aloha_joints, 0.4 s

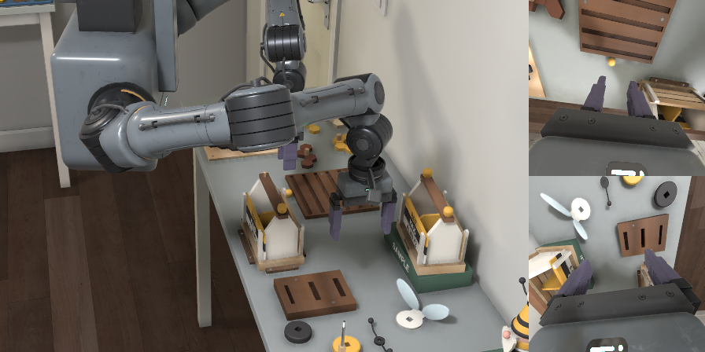R joints 122 35 -122 104 -72 22 51, 491 -211 172, 0 0 -100, -97 -26 0, 94. L joints 116 32 -117 131 -67 9 20, 353 138 114, 0 0 -100, 25 -97 0, 40. Torso joints 522. Base. Camera 309 -1598 1165, 0 85 -53, 100 2 2
[2.029, 0.561, -2.035, 2.285, -1.162, 0.157, 0.344, 0.42, 2.124, 0.610, -2.125, 1.819, -1.251, 0.382, 0.881, 1.00, 0.522, 0.000, 0.000, 0.000]

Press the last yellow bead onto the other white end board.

[1.890, 0.585, -2.104, 2.242, -1.132, 0.000, 0.273, 0.42, 2.124, 0.609, -2.125, 1.818, -1.253, 0.383, 0.881, 1.00, 0.522, 0.000, 0.000, 0.000]
